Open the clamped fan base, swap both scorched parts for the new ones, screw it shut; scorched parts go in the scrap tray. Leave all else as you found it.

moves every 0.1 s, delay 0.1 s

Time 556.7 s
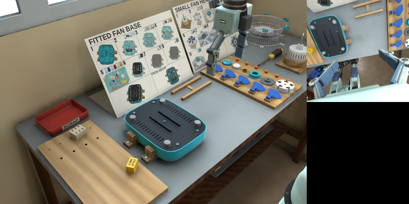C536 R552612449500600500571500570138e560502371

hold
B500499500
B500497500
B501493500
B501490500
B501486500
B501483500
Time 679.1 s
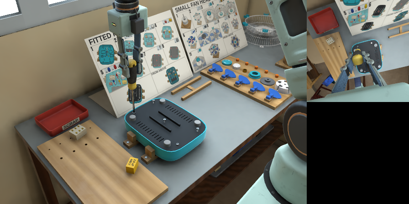C536 R480613448500600500567500574031e546513397

R500500502500443500500
R500500502500444500500e511508513
R500500501501444500500
R500500501501444501500
R499500501500444500500
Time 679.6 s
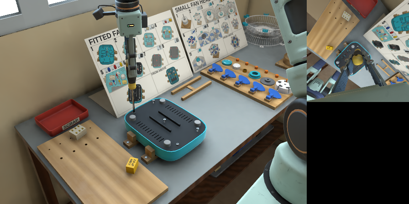C536 R481613449500600500471500596031e551517403

R499500501500444500500e510511513
R499500501501443500500
R500500501501443501500
R499500501500444500500
R499500500501444500500e509512512
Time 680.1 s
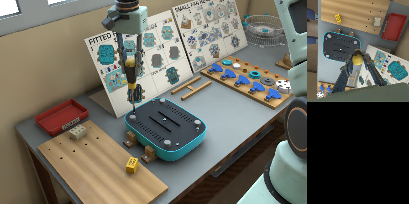C536 R480613449500600500403500523031e556522410

R499499500501448500500
R500496500500467501500
R500493501500492501500
R500494499500522500500
R500497499500546500500
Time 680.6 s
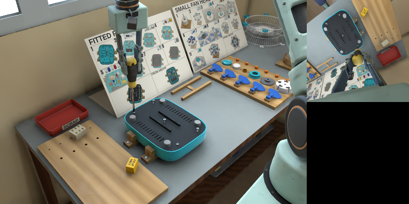C536 R480611449500600500409500459031e558525413

R500500499500556500500
R501500500500558500500e493489489
R501500500500558500500
R501500500500557500500
R500499499500556500500
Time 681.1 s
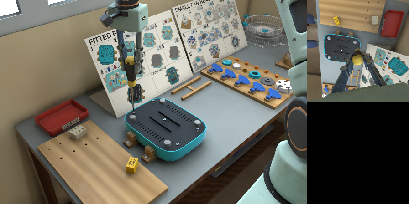C536 R480611449500600500414500550031e555520407

R500499499500558501500
R501500499500558501500e493492489
R501500499500559500500
R500500499499559500500
R499499499500558500500
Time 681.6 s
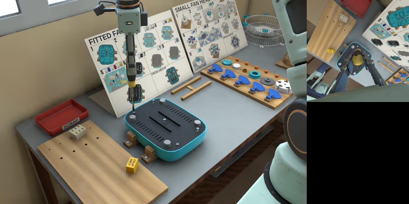C536 R481611449500600500502500600031e550515401

R500499499500557500500
R500500499500557500500
R500500499500559501500e492496492
R499500500500557500500
R500500500500557500500
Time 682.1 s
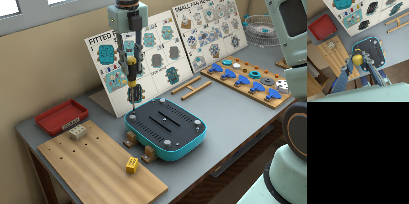C536 R480611448500600500590500544031e544512395

R499500500500558500500
R499499499500558500500
R499499500500557500500
R500501500501559500500e492498492
R500503500501554500500
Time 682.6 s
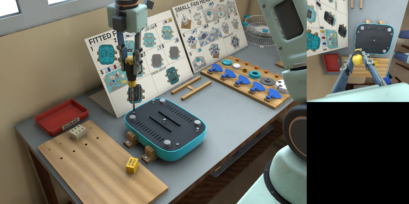C536 R480611448500600500581499441031e538511390

R500505500500534500500
R499505500500513501500
R500504500
hold
hold
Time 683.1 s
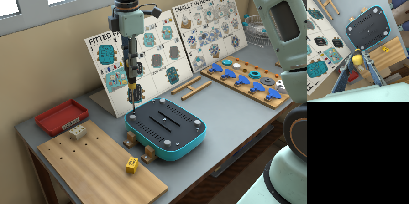C536 R480613448500600500541500409031e536510388

hold
R500501500500475499500
R499501499500451499500
R500501500500443500500
R501501500500443500500
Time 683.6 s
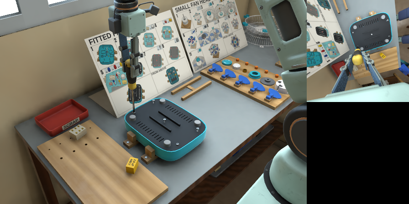C536 R480613448500600500570500429031e537511390

R501501500500441500500e513503511
R501501501500442500500
R502501501500441500500
R502501501500442500500
R501501501500442500500
